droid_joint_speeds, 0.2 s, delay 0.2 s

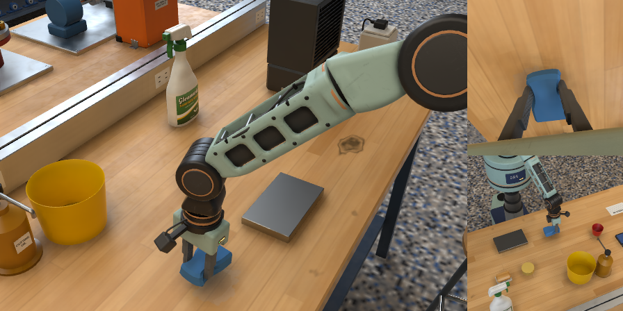R joints 9 61 21 75 -23 44 -68, 707 48 37, 6 5 -100, 99 -9 5, 37. Torso joints 262. Camera 344 539 740, 41 -69 -59, -85 -52 1

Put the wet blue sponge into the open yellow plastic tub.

[0.14, -0.14, 0.12, -0.03, 0.28, -0.26, 0.27, 0.56, 0.000]
